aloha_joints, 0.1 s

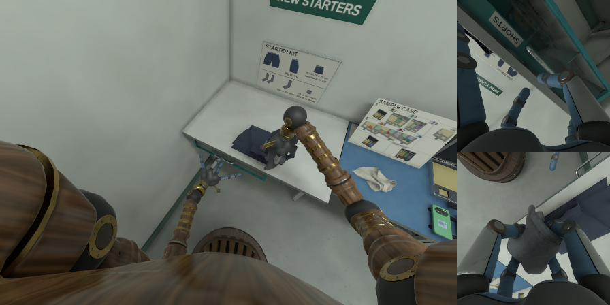R joints 49 38 -79 114 42 -115 59, 572 -152 999, 0 0 -100, 98 -18 0, 40, tips 0 -30 178, 30 1 178, 0 30 178, -29 0 178. L joints 11 -18 -5 81 120 -30 -129, 601 154 779, 93 -34 -15, -14 5 -99, 30, tips 0 24 179, 146 0 157, 0 -25 179, -146 0 158. Torso joints 505. Base. Head 10 58. Camera 102 11 1734, 52 9 -85, 18 -98 0
[0.193, -0.306, -0.089, 1.414, 2.095, -0.529, -2.259, 0.15, 0.000, 0.024, 0.179, 0.146, 0.000, 0.157, 0.000, -0.025, 0.179, -0.146, 0.000, 0.158, 0.851, 0.660, -1.386, 1.997, 0.731, -2.013, 1.036, 0.21, 0.000, -0.030, 0.178, 0.030, 0.001, 0.178, 0.000, 0.030, 0.178, -0.029, 0.000, 0.178, 0.505, 0.000, 0.000, 0.000, 0.176, 1.014]

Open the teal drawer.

[0.279, -0.268, -0.140, 1.289, 2.221, -0.634, -2.423, 0.15, 0.000, 0.024, 0.179, 0.146, 0.000, 0.157, 0.000, -0.025, 0.179, -0.146, 0.000, 0.157, 0.851, 0.660, -1.386, 1.997, 0.732, -2.013, 1.035, 0.21, 0.000, -0.030, 0.178, 0.030, 0.000, 0.178, 0.000, 0.030, 0.179, -0.029, 0.000, 0.178, 0.505, 0.000, 0.000, 0.000, 0.173, 1.014]
